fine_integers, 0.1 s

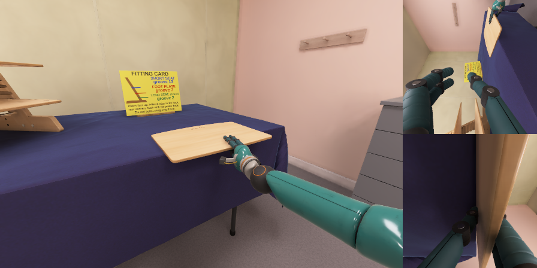R 677 -398 -12, 98 -21 -1, 1 -1 100, 4, tips 0 10 149, 12 30 158, -12 31 158. L 491 229 211, 63 -77 -2, 3 4 -100, 25, tips 0 4 152, 12 -38 147, -12 -38 147. Base. Head -26 19. Camera 184 -41 242, 85 -41 -32, -43 -90 0
67726,-39837,-1194,13160,10590,10504,391,0,954,14895,1152,3041,15788,-1151,3068,15783,49118,22903,21107,-6058,18408,-17810,2460,0,390,15249,1152,-3778,14677,-1151,-3783,14680,0,0,0,-4470,3261

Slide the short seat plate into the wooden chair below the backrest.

67631,-39765,-786,13051,10475,10545,0,0,5308,11543,1151,-54,15340,-1151,172,15384,49023,22895,21000,-6058,18405,-17813,2482,0,328,15222,1151,-3806,14651,-1151,-3766,14675,0,-1,0,-4484,3263
